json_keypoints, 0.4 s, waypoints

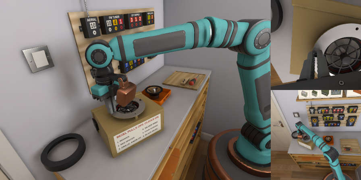R 697 452 978, 0 0 -100, -17 -99 0, 7. Camera 377 824 1301, 43 -78 -46, -90 -43 -10
{"arm": {"points": [697.6, 451.8, 1098.2, 699.7, 465.1, 978.2, 695.1, 438.0, 978.2]}}

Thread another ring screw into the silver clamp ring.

{"arm": {"points": [697.6, 451.2, 1096.6, 706.8, 454.4, 976.5, 687.5, 447.8, 976.6]}}
